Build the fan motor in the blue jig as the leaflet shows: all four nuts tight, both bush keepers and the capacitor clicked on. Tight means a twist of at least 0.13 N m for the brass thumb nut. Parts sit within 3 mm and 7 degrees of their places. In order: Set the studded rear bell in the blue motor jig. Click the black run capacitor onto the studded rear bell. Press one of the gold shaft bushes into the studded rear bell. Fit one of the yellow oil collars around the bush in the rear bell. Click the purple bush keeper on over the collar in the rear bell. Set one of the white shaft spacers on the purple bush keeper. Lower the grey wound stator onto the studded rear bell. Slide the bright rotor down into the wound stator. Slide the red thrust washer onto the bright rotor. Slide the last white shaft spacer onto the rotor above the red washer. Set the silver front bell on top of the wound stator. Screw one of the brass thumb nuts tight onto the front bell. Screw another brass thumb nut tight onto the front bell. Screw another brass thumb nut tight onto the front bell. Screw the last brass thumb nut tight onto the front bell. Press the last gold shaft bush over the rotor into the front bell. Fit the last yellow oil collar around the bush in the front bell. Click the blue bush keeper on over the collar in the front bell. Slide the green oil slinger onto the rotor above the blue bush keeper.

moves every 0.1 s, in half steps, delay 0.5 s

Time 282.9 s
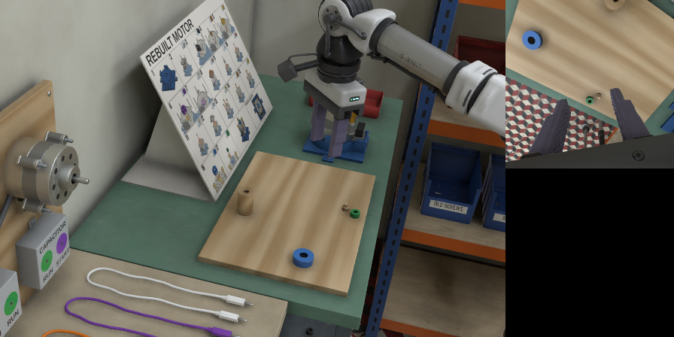C531 R540642500500600500455499589047e610602448

R494574475
R498564486
R499550494
R500536498
R500518502
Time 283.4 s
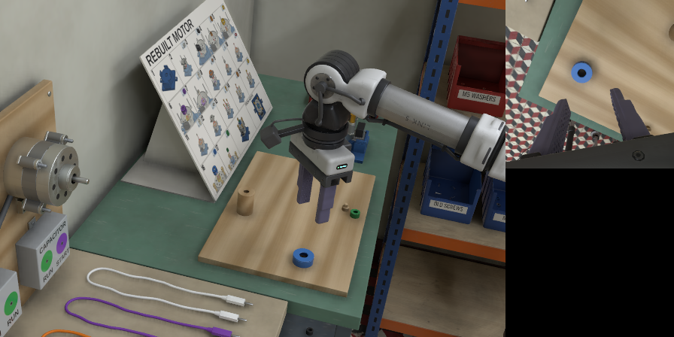C531 R535658475500600500455500589047e617612442

R500506500
hold
hold
R498512500
R498524502
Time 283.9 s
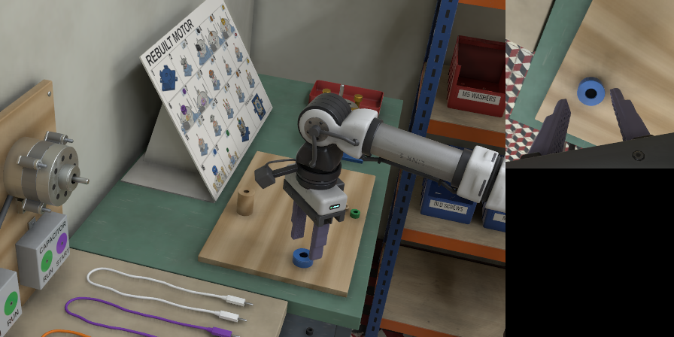C531 R534672473500600500455500589047e618620441

R498526502
R500520502
R500514500
R500510500
hold
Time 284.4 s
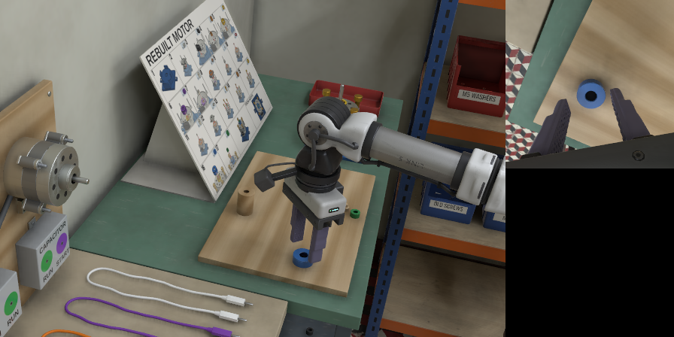C531 R534674473500600500455500589047e618620441

hold
R500498498500500500479
hold
R500500500
hold
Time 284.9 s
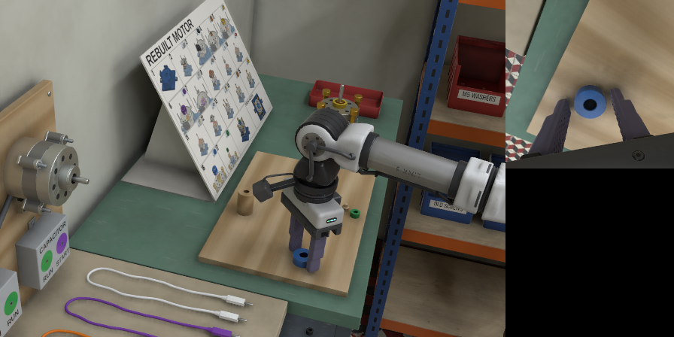C531 R533678473500600500455500589047e618623440

hold
hold
hold
R500502500500500500490
hold
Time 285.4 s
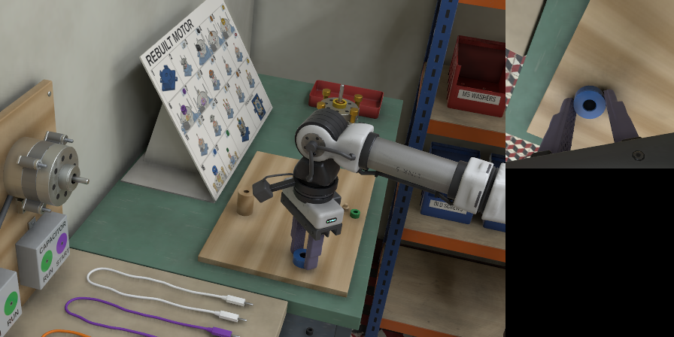C531 R533678473500600500455500589034e618623440

hold
R502482500
R502462500
R503438504
R504422514
R507406529
R510400547
R515408570
R520422588
R522440602
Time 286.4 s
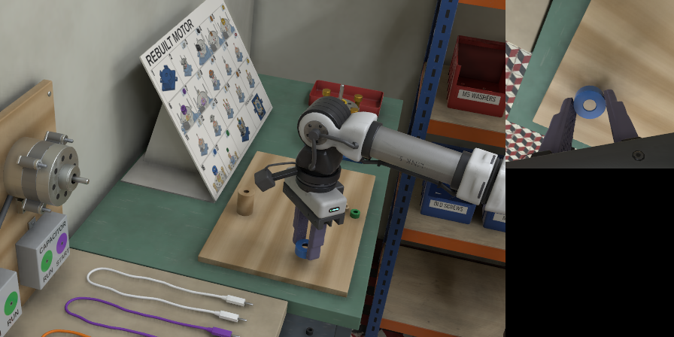C531 R534671473499600500455500589034e618619441

R524452612
R527468617
R527478619
R527488619
R527494621
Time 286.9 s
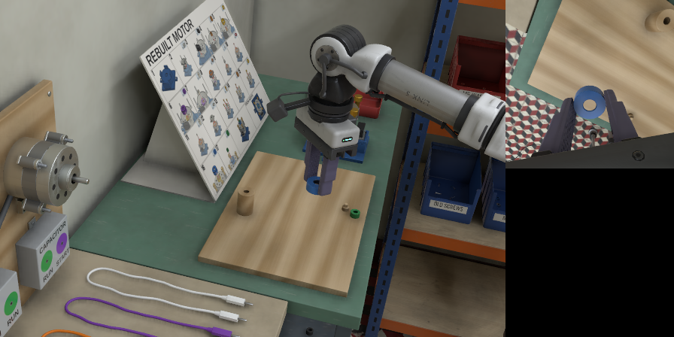C531 R537648487499600500455500589034e615607444

R527498621
R527500621e446470555
R527500621
R527500619e434490569
R527500617e428510570
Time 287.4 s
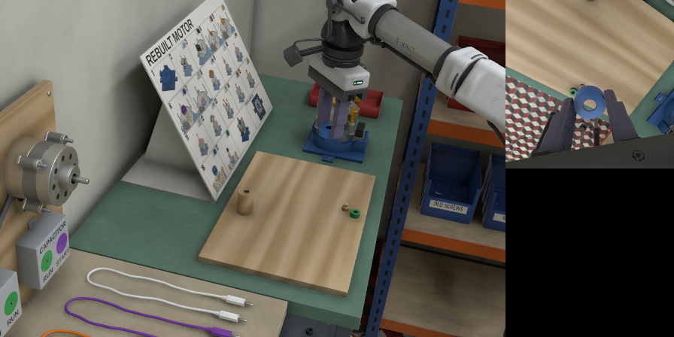C531 R544639517499600499455500589034e604598452

R524500612e435506575
R522500600
R520500586
R518502572e465504558
R513504559e463522550
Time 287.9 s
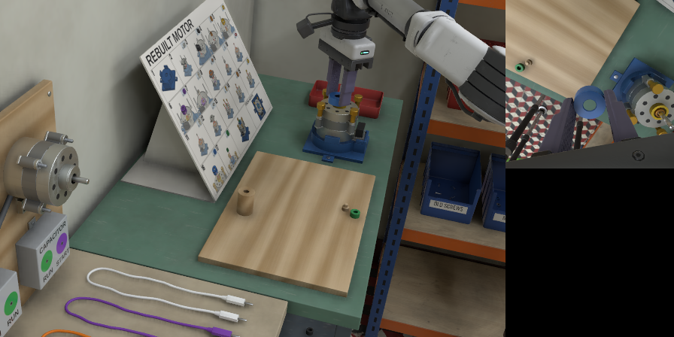C531 R551639548499600500455500589034e589592468

R508510539e473524533
R503514522e485514519
R501510508
R500504502
hold
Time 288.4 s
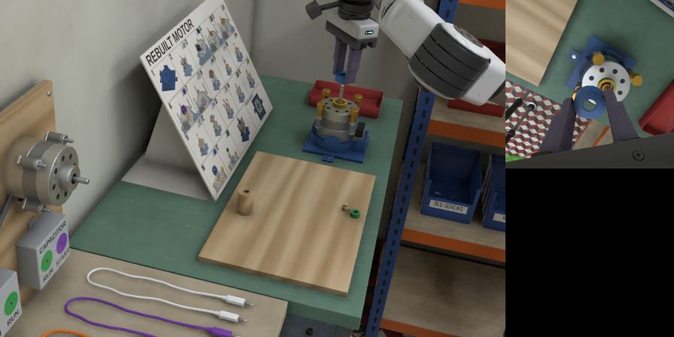C531 R556639573499600500455500589034e576592486

hold
R500506500
R500512500
R500518500
R498520500
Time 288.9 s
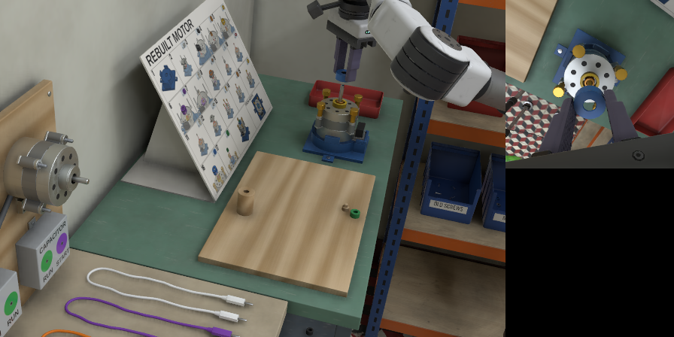C531 R557642579499600500455499589034e572596490

R498524500
R500530500
R502542500
R500548498
R500540500
R500524500
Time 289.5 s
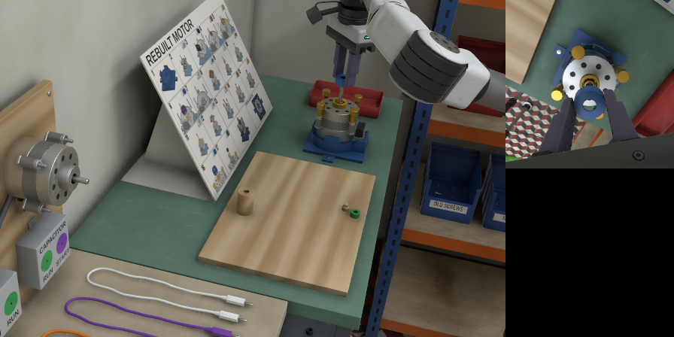C531 R557645579499600500455499589034e571597490

R500514500
R500510500
hold
hold
hold
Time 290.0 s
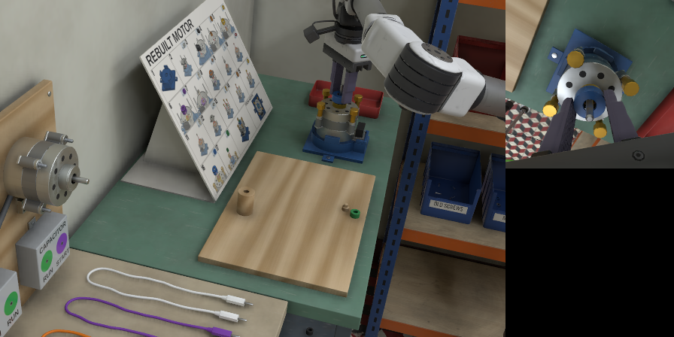C531 R557655579499600500455499589034e570601489

R498502500500500500510
R498502500500500500507
hold
R500500500
hold
R500488500
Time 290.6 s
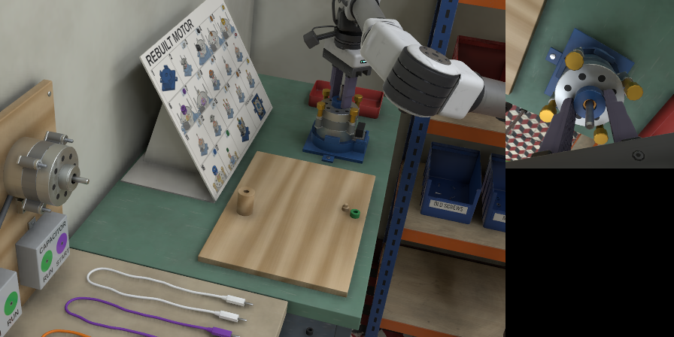C531 R557657579499600500455499589034e570602489

R500480500
R500482500
hold
hold
R500500500500500500477
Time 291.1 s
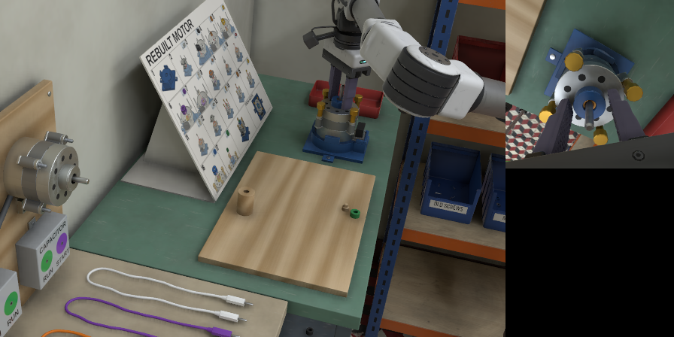C531 R557657579499600500455499589041e570602489

hold
hold
hold
hold
hold
hold
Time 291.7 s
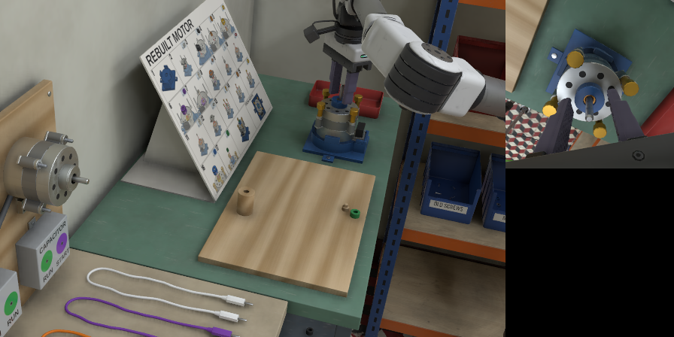C531 R557654579499600500455499589041e570601489

R500504500
R500510500
R500514500
R500516500
R500522500
R500528500
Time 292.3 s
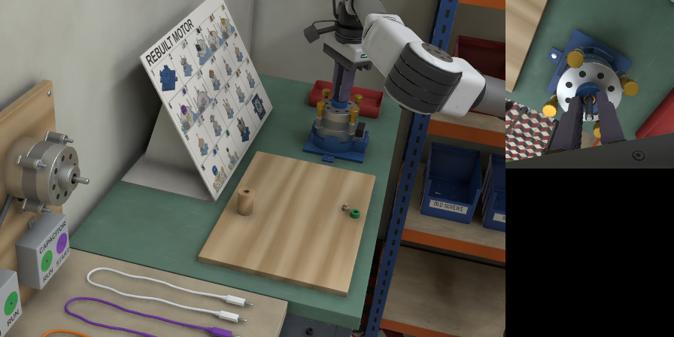C531 R557654579499600500455499589018e570601489

R500532500
R500536500
hold
hold
R500516500
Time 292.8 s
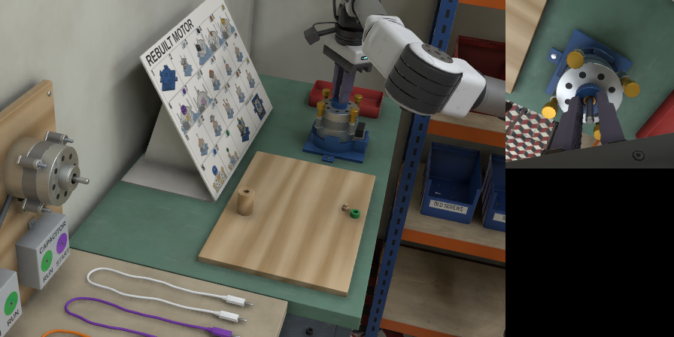C531 R557655579499600501455499589018e570602489

R500498500500500500500
R500482500
R500464500500500502503
R500442500
R499430492500502500512
R501446453500510498500
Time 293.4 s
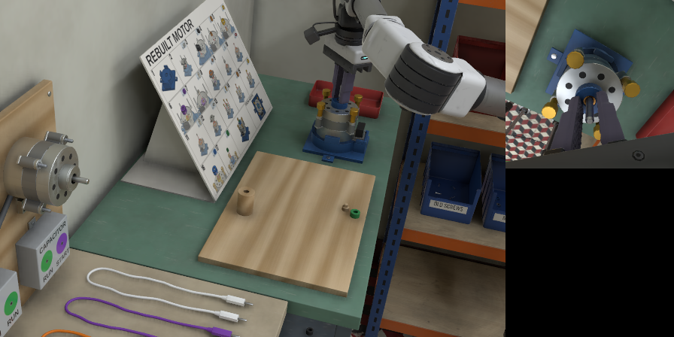C531 R557655579499600500455499589018e570602490

R502474411500520500500
R504494384500528500500
R505500378500532498500
R505500378500536498500e573518401
R503502378500540500500e585508408
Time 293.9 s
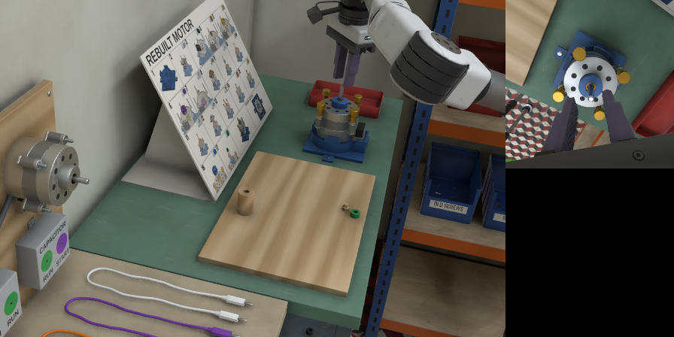C531 R557642577498600500456499590030e572597490

R503504378500542500500e594498416
R505512380498542498500e593508424
R504526384498540498500e597506434
R503544390498540500500e588526441
R503564406498538500500e569550451
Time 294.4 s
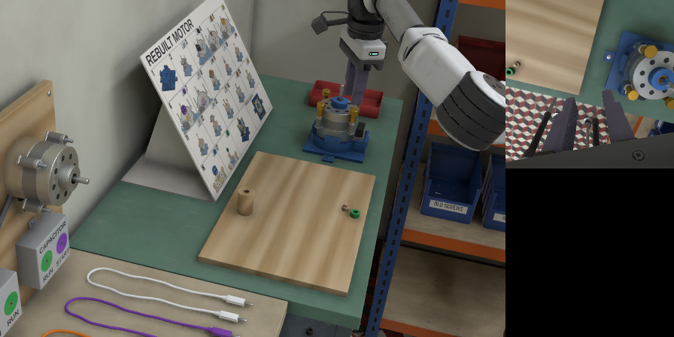C531 R558641547499600501482499598030e585602466

R503580427500534500500e551568462
R503584453500528498500
R502580471498524500500
R502570486498518500500
R501558492500512500500
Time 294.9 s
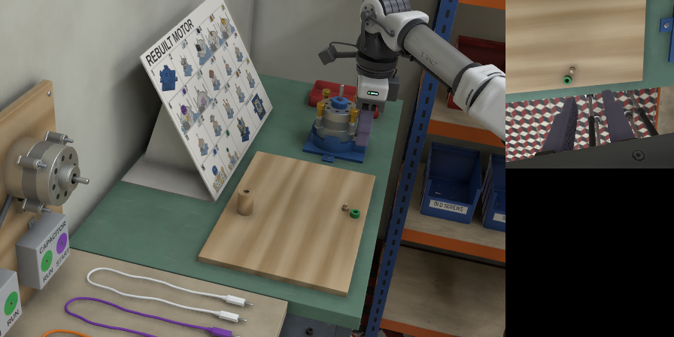C531 R559647518499600500518500598030e610605447

R499544496500508500500
R500532500
R500516500
hold
R500500500
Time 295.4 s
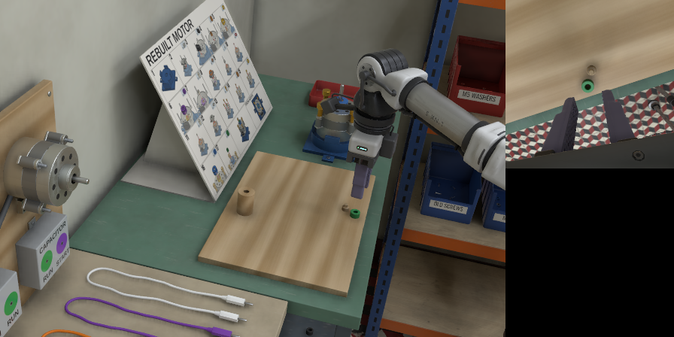C531 R560667508500600500539500592030e618620441

hold
R500502500
R500512500
R500522500
R498524500
R498522500
R500514500
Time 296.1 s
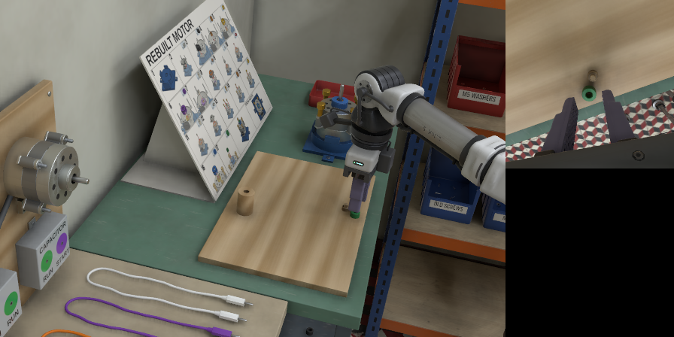C531 R560673508499600500542500591030e619624440

R500508500
hold
hold
R500500500498500500483
hold
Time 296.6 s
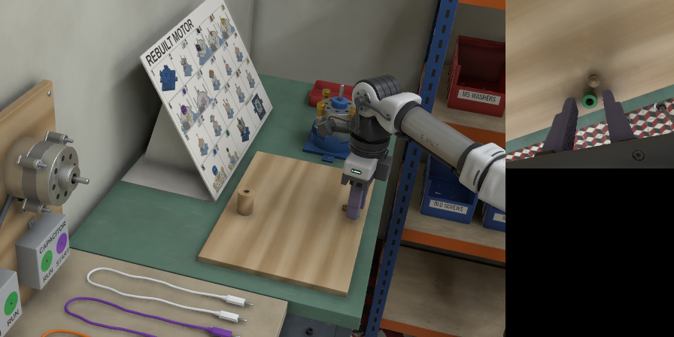C531 R559677508499600500541500591030e619626440

hold
hold
hold
hold
R500500500500500500495
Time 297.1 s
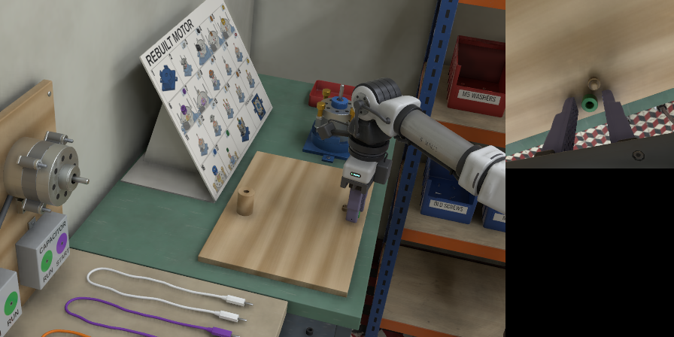C531 R559678508499600500541501591030e619626440

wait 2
R500482500
R500462502
R501436504
R500420510
R500404524
R499396545
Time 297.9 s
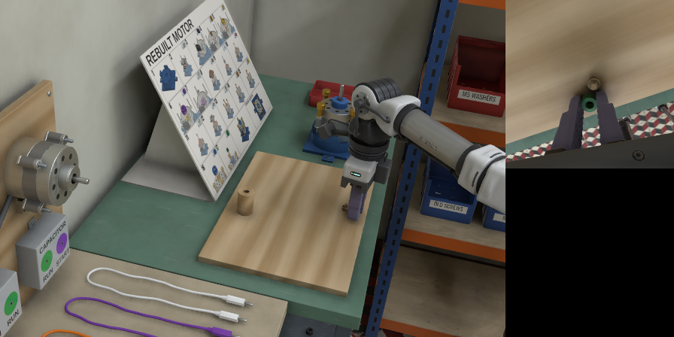C531 R559678508499600499542501591017e618626440

R497400567
R498414587
R497436606
R496456616
R495476622e419454578
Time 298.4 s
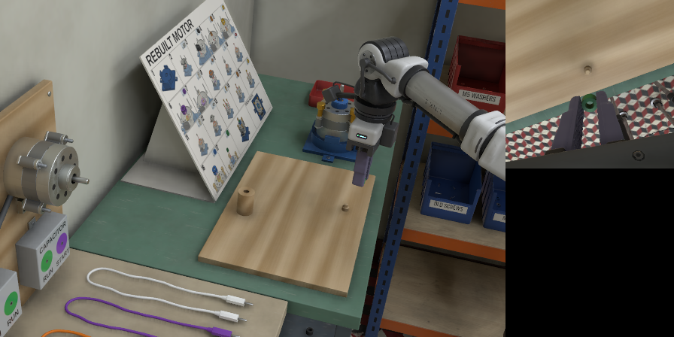C531 R560659511499600499542501591017e616617442

R495488624e424458583
R495496624e427466589
R497500620e433474590
R497500606
R497500594502500502500
